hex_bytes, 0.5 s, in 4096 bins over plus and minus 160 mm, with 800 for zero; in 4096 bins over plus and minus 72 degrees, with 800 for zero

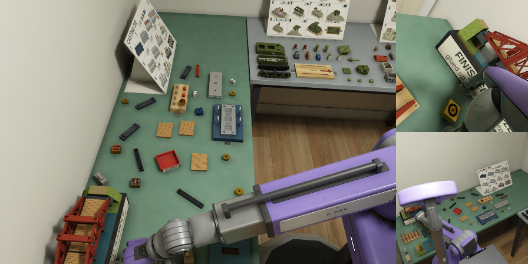R -145 930 309, -3 99 14, -99 0 -16, 70, tips 15 5 122, 23 90 123, 6 90 123, -8 31 78, -18 32 70. Base. Camera 975, 1 75 66, 100 -2 0

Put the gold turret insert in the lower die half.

7F27FE80D8008008003EB800800800800800800800800800800800800800800800800800800
